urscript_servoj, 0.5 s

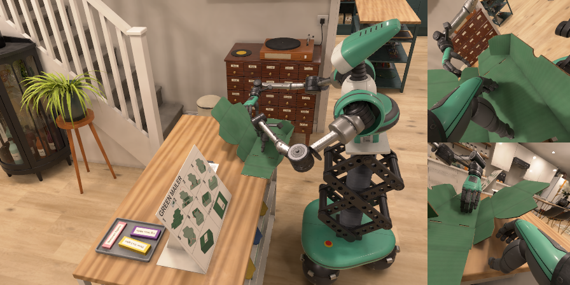R joints 56 38 -36 55 109 -82 -62, 567 -221 831, -19 43 -88, 43 84 32, 48, tips 15 16 125, 21 78 125, 4 78 125, -13 79 121, -28 81 109. L joints 64 36 -66 97 85 -69 -42, 465 27 820, 1 5 -100, 4 100 5, 96, tips 15 10 124, 21 -104 124, 4 -104 125, -12 -105 122, -28 -103 103. Torso joints 220. Base. Camera 248 1603 1884, 25 -80 -55, -96 -26 -6
servoj([0.9699, 0.6612, -0.6221, 0.9675, 1.9066, -1.4283, -1.0878]) # right
rq_move(129) # right
set_thumb([0.015, 0.016, 0.125]) # right
set_index([0.021, 0.078, 0.125]) # right
set_middle([0.004, 0.078, 0.125]) # right
set_ring([-0.013, 0.079, 0.121]) # right
set_little([-0.028, 0.081, 0.109]) # right
servoj([1.1250, 0.6204, -1.1496, 1.6878, 1.4764, -1.1991, -0.7283]) # left
rq_move(0) # left
set_thumb([0.015, 0.010, 0.124]) # left
set_index([0.021, -0.104, 0.124]) # left
set_middle([0.004, -0.104, 0.125]) # left
set_ring([-0.012, -0.105, 0.122]) # left
set_little([-0.028, -0.103, 0.103]) # left
set_torso([0.220])
set_base([0.000, 0.000, 0.0000])

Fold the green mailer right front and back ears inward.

servoj([0.7055, 0.8122, -0.4990, 1.3780, 1.9152, -1.1755, -1.2009]) # right
set_little([-0.028, 0.081, 0.110]) # right
servoj([1.1341, 0.5948, -1.1776, 1.6588, 1.4458, -1.2165, -0.7073]) # left
rq_move(1) # left
set_middle([0.001, -0.116, 0.124]) # left
set_base([0.000, 0.000, -0.0004])
